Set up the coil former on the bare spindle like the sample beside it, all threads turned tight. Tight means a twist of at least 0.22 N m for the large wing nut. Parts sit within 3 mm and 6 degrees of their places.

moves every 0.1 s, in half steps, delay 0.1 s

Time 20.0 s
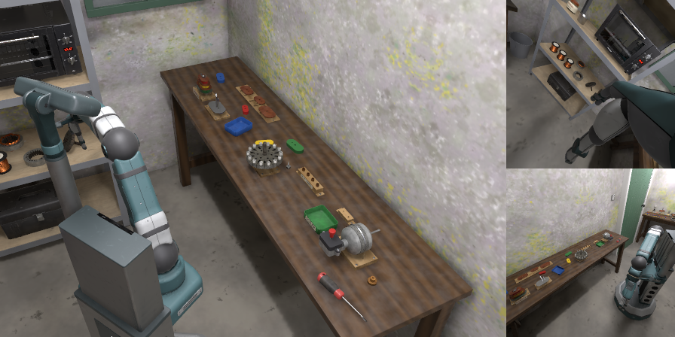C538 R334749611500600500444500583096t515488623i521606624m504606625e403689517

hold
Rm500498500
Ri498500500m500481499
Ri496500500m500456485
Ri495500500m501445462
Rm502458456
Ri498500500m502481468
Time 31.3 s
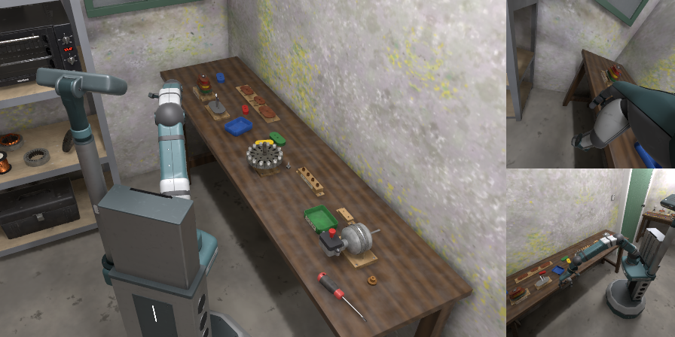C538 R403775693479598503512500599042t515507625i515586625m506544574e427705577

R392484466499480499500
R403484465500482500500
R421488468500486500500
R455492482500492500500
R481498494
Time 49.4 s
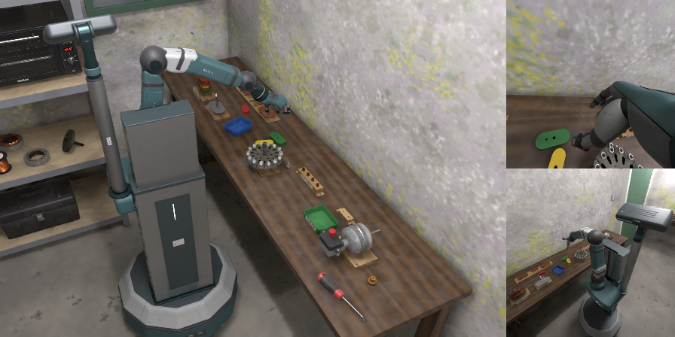C538 R522759672508593535599498484042t515507625i515586625m506544574e410680632

R463568545512508516500
R458574548512508516500
R452578548513508519500
R452578548511510521500
R456570544510508519500
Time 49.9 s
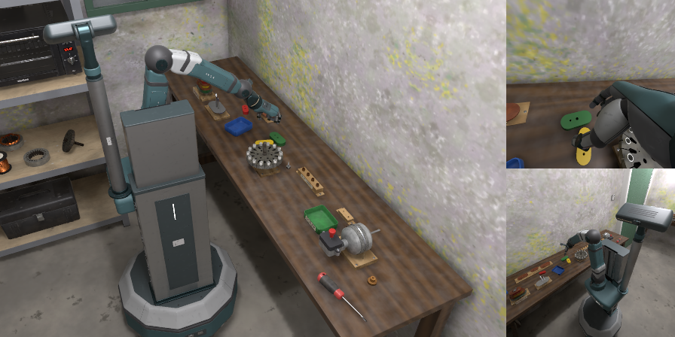C538 R512776682497590544597514478042t515507625i515586625m506544574e414681635

R460562537508508515500
R473552524505506510500
R485542514503502505500
R495524506
R497508503
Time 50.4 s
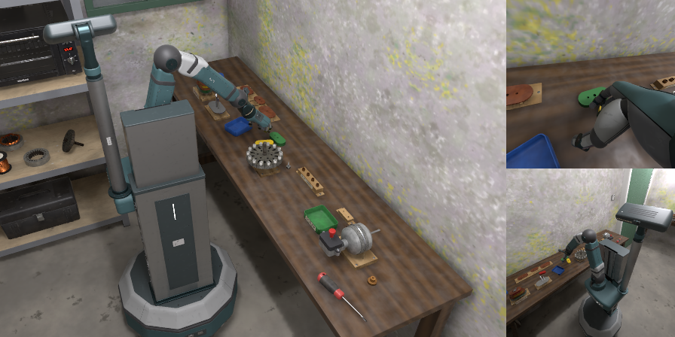C538 R503792690490586550593526473042t515507625i515586625m506544574e421683639

hold
hold
R500518500
R500536500
R503534503
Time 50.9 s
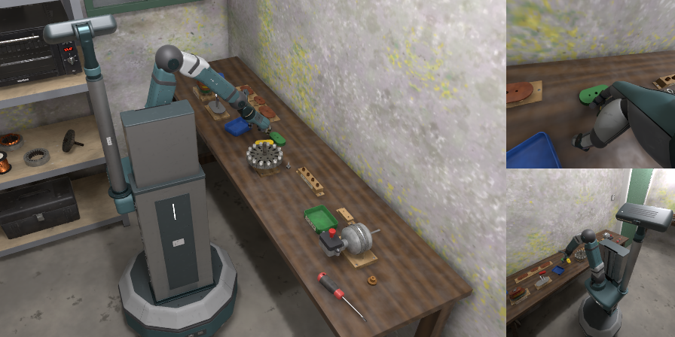C538 R503794691490586550593527473042t515507625i515586625m506544574e422683640

R510520506
R521508516500498500500
R533502523
R537502525
R535502520i500502500
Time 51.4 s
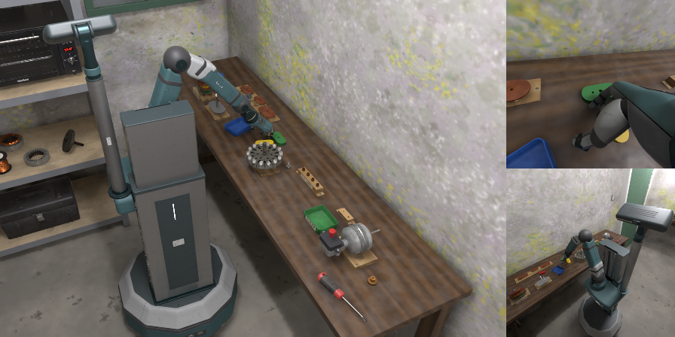C538 R507799694489586550593527474042t515507625i515585625m506544574e428686643

R534500516i500503500
R532500512i500504500
R517498507
R503492503
R496474502
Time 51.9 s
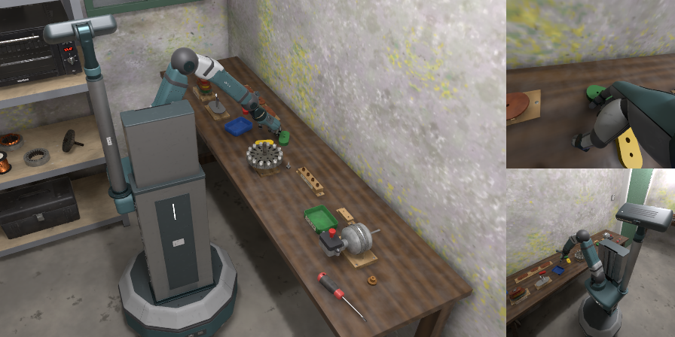C538 R515799697489586550593527474043t515507625i515585625m506544574e434688646

R499458499500498497500i499500500
R520456478496492489500i500499500
R543464458493488478500
R552474447490486472500
R548476449488486474500
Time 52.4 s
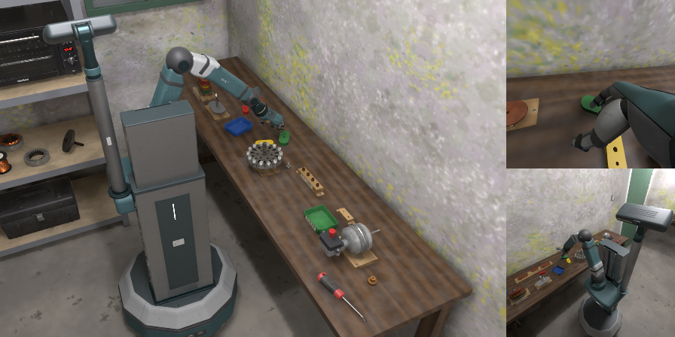C538 R519790693494588547596518478043t515507625i515587625m506544574e430686643

R538480457489490479500
R528486466490492484500
R516492479495496490500
hold
R501500499
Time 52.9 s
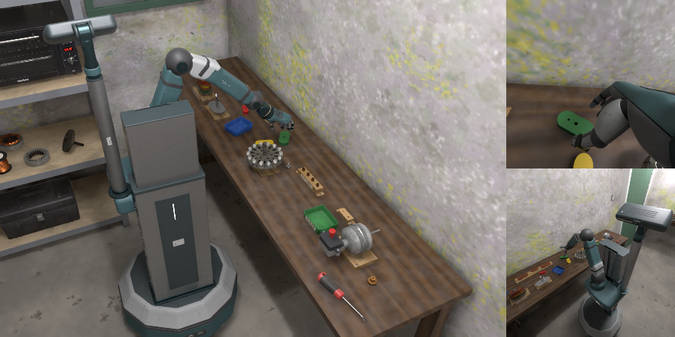C538 R528786683506592539599500486043t515507625i515587625m506544574e430686640

hold
R501504501
R509524514503500500500
R516544525506502500500
R516550525506502500500
R511542515
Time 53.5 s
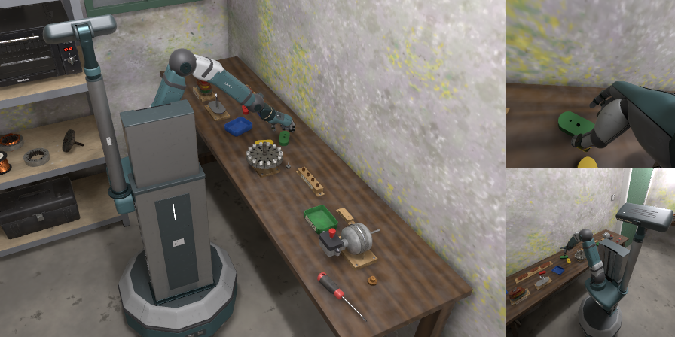C538 R530790686506591541599500485043t515507625i515587625m506544574e434688642

R505522507
hold
R500500500
hold
R500504500t500504500i500495500
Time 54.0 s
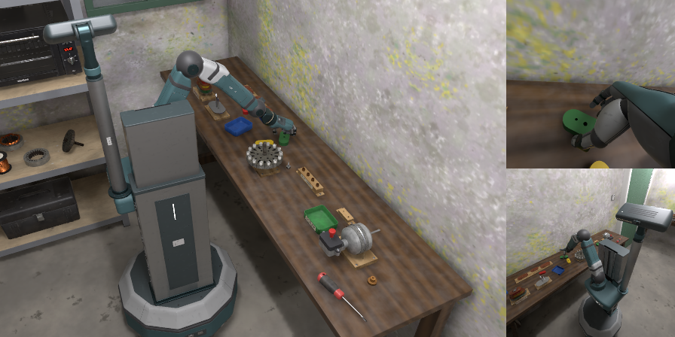C538 R531796688506590542599500485043t515507625i515587625m506544574e439690644

R500514500501502499500
R499526499i500495500
R499526499t500503500i500495500
R500518500t500503500i500495500
R500510500t500503500i500495500
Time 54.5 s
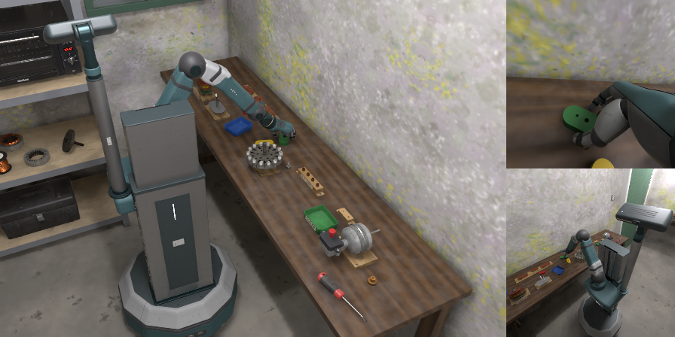C538 R531800688507590543599500484036t515511625i515581625m506544574e441692644

R500504500500500500500t500503500i500495500
Rt500504500i500495500
Ri500495500
Rt500505500i500495500
Ri500495500
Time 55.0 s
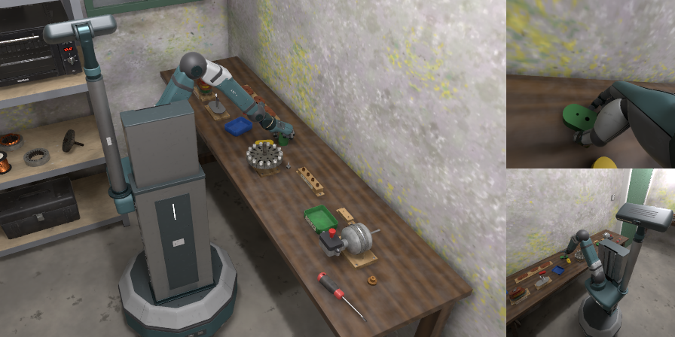C538 R531801688507590543599500484030t516513625i515573625m506544574e442692645

Rt499505500i500495500
Rt499503499i500497499
Rt500509499i501492498m500500498
Rt500515498i501487497m500500497
R500498500t500516498i501487497m500500497
R500480500t500517497i502487497m500500497
R496460504494494500500t500514498i502488498m500500497
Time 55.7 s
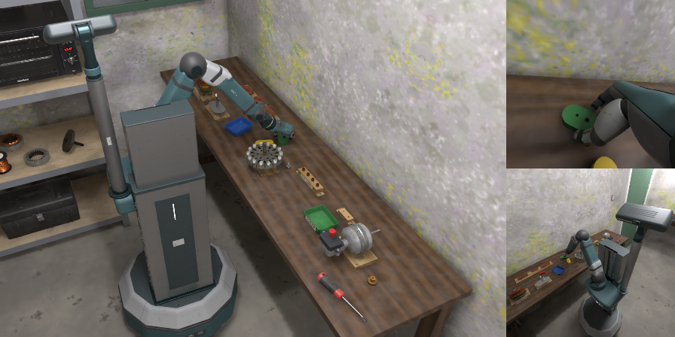C538 R531801688507590543599500484026t516516624i515569625m506544571e441692645

R483454517479476506500t500509499i501492499m500500497
R471460530462456509500t500508499i500492498m500500497
R466466539457444513500t501509499i501490498m500500497
R461468541458442511500t501511499i501489498m500500497
R460472539461440511500t501513498i502487497m500500497
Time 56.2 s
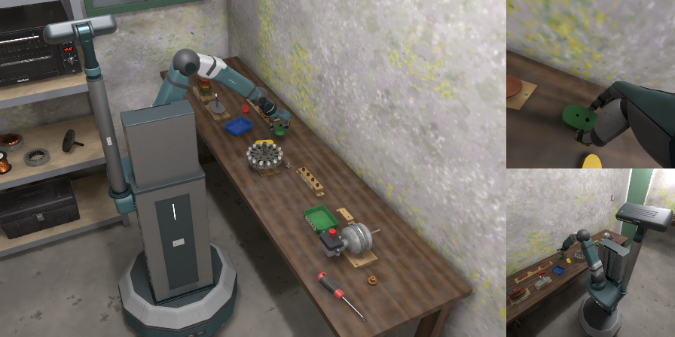C538 R525791693490598517598507516026t515516624i515570626m506544567e436689645

R458474538463438512500t501514498i502486497m500500497
R457474537464438514500t501515498i502485496m500501498
R457474537467436513500
R457476534470436513500m500501499
R455476533471436515500
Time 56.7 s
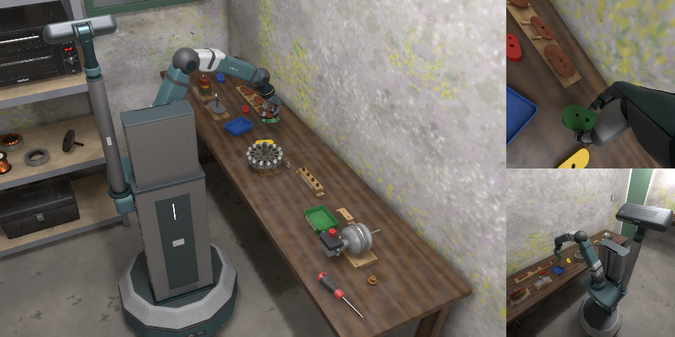C538 R513784700482595476573529561026t515516624i515570625m506545563e435690649

R455478530473434516500
R455478530474434517500
R455478527477434517500
R455478524478432518500
R453480520480432520500
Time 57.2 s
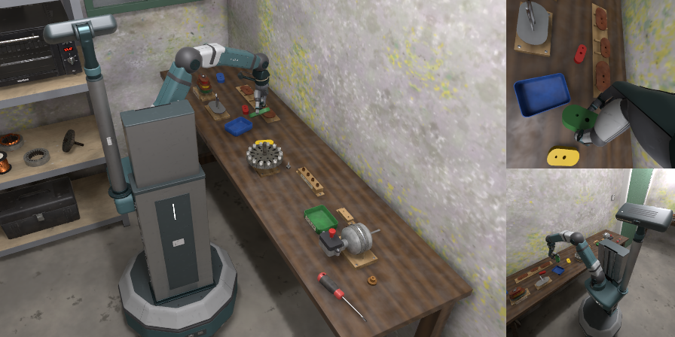C538 R502778706494584446522554582026t515516624i515570625m506545563e436692656

R453484520481434521500
R453484517484434521500
R454486516486434522500
R454488513486434525500
R455490511486434528500
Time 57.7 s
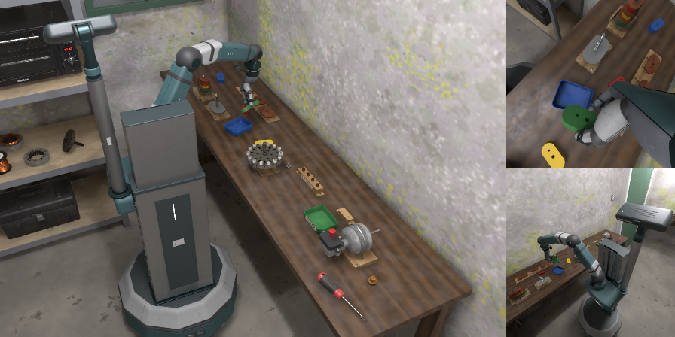C538 R490773711516576437462564567026t515516624i515570625m506545563e435695663

R457492510488434529500
R455492508489434530500
R455494506491436532500
R457496507492438533500
R458498505492438536500
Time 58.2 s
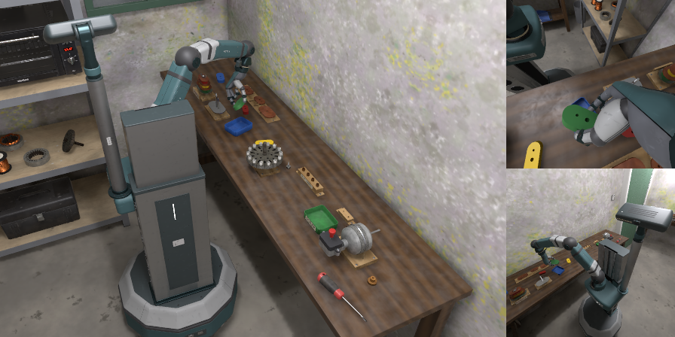C538 R479771713532577444417551524026t515516624i515570625m506545563e434698670

R459498504492438539500
R459498501493440542500
R459498501494442543500
R462498501496446544500
R465498501495452541500t502516497
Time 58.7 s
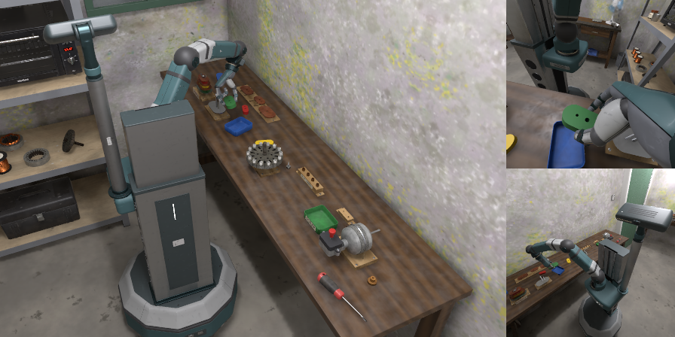C538 R467771715529586458406517471026t515516624i515570625m506545563e431701676

R479500500497472527500
R492500501499490510500
hold
hold
B501500500
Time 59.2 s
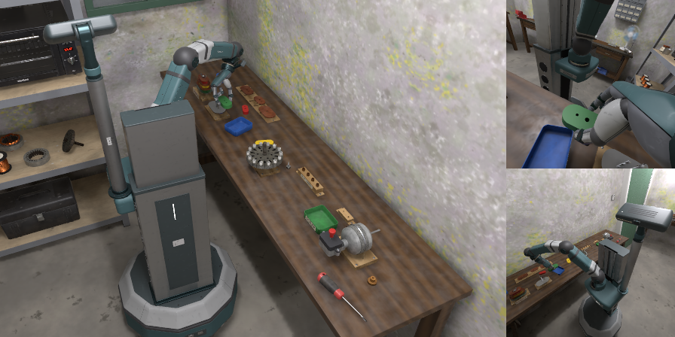C538 R463771715522590461411502454026t516516624i515570625m506545563e430702678

B508500500
B522500500
B538500499
B550500499
B556500499
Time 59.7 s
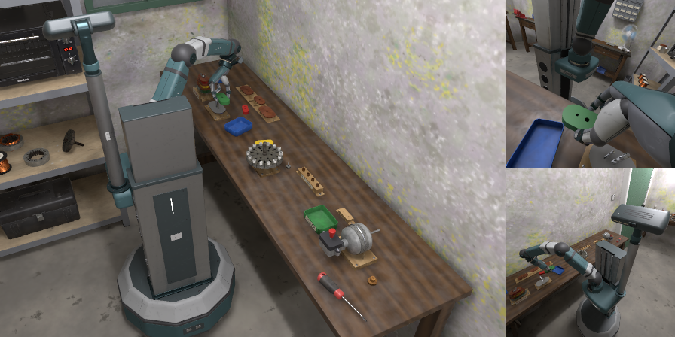C538 R459771725522590461411502455026t516516624i515570625m506545563e427702686

R500500500 B557500499
B552500499
B542500500
B529500500
B514500500
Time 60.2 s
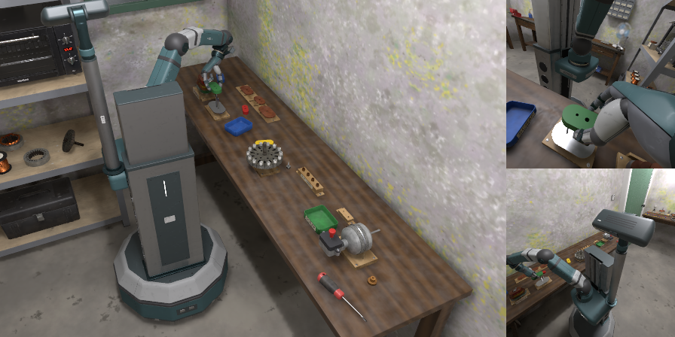C538 R449771750522589461411502455026t516516624i515570625m506545563e417702711

hold
hold
hold
hold
hold
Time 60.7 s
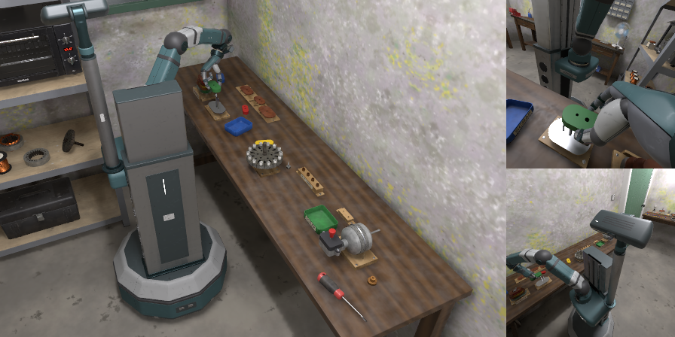C538 R449771752522589461411502455026t516516624i515570625m506545563e416702715

hold
R510500480500502503500
R519504461502506504500
R517510462502506504500
R507514480
R501510493
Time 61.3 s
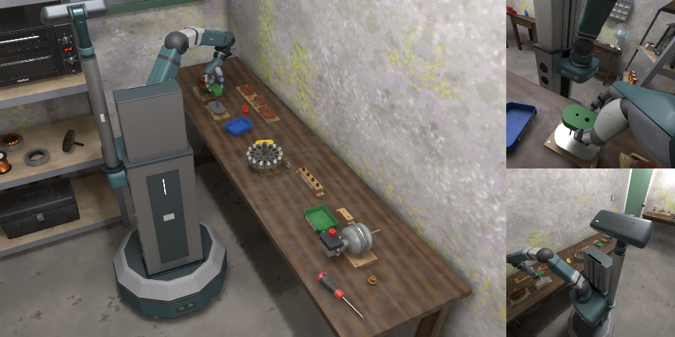C538 R452772746518590461410500457026t516516624i515570625m506545563e418700711

hold
hold
hold
R500502503
R500506503
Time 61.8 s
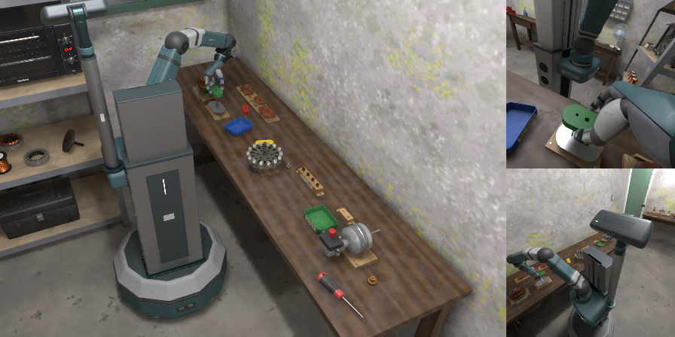C538 R452773745518590461409500458026t516516624i515570625m506545563e418700711

R500510500
R500512500
R500514500
R500516500
R500516500
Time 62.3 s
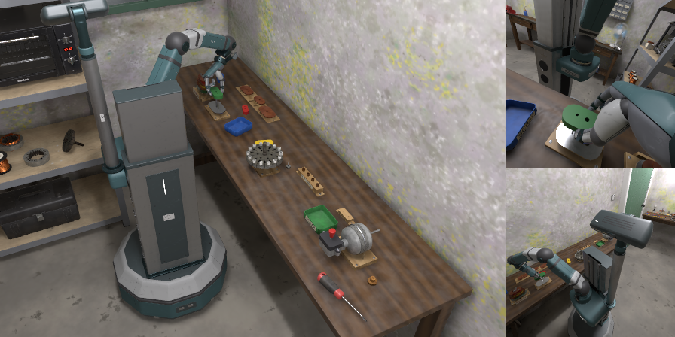C538 R452776745518590461409500458026t516516624i515570625m506545563e418701712

R500512500
R500510500
R500508500t500515498
hold
hold
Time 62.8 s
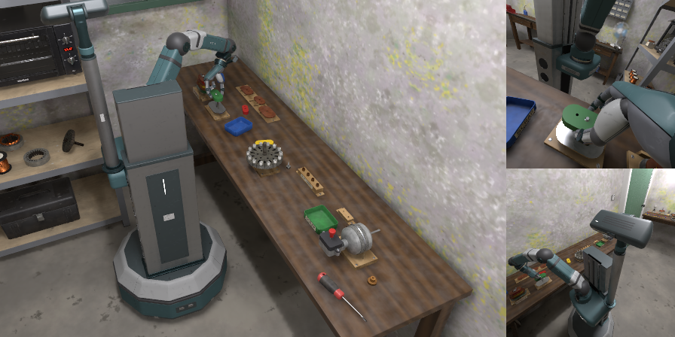C538 R452779745518590461409500458026t516516624i515570625m506545563e419702713

hold
R500514500
R500530500
R500538500
R500538500
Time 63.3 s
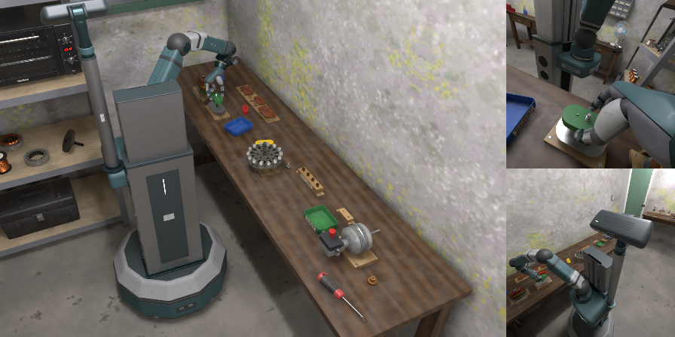C538 R452784745518590461409500458026t516516624i515570625m506545563e419703713

R500536500
R500532500
R500526500t500513498i501487497
R500518500t500508499i501491498
R500508500t500507499i501493498
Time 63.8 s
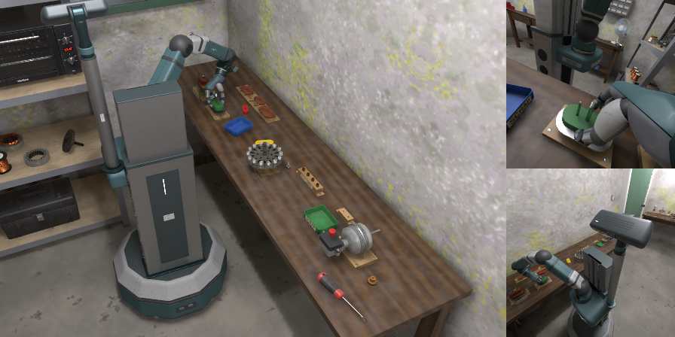C538 R452792745518590461409500458026t516516624i515570625m506545563e421706716

Rm500500501
hold
hold
Rt500505499i500494499
R500498500t500502500i500498500
Rt500499500i500501500
